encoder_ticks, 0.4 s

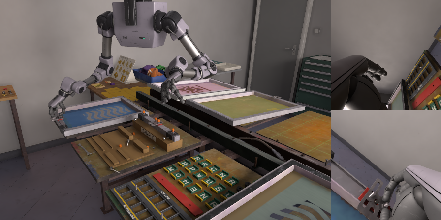R joints -17 17 101 -7 -54 39, 376 -405 37, -2 0 -100, 89 -46 -2, 4, tips 15 32 108, 22 59 109, 5 44 66, -12 42 59, -27 39 53. L joints -24 35 132 -10 -51 4, 427 414 282, 42 53 -74, -90 36 -26, 96, tips 15 12 123, 26 -105 124, 5 -106 125, -16 -106 122, -40 -102 103. Torso joints 707. Base. Camera 1434 855 668, -84 -40 -36, -43 90 0
1852,2236,3197,1974,1439,2492,4,15,32,108,22,59,109,5,44,66,-12,42,59,-27,39,53,1776,2448,3552,1929,1463,2092,96,15,12,123,26,-105,124,5,-106,125,-16,-106,122,-40,-102,103,707,0,0,2048

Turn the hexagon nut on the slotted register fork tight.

1840,2415,3207,2509,1527,1861,3,15,33,108,22,59,109,5,43,73,-12,40,66,-27,38,58,1774,2451,3552,1927,1464,2096,96,15,12,123,26,-105,124,5,-106,125,-16,-106,122,-40,-102,103,707,0,0,2048
